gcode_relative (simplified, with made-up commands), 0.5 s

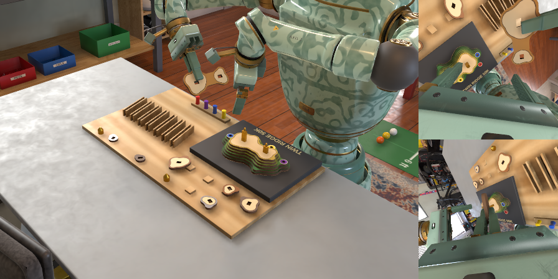R 485 -113 208, 10 72 -69, -7 -69 -72, 5. L 443 0 204, -17 -38 -91, -61 -68 40, 110. Base. Camera 1154 757 755, -53 -64 -56, -78 62 3

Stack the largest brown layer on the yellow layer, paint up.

T1 G91 G1 X-3.3 Y4.2 Z5.1 A2.5 B0.8 C-1.2 S0.5
T2 G91 G1 X11.3 Y-43.2 Z46.9 A-8.0 B12.7 C25.0 S110.0
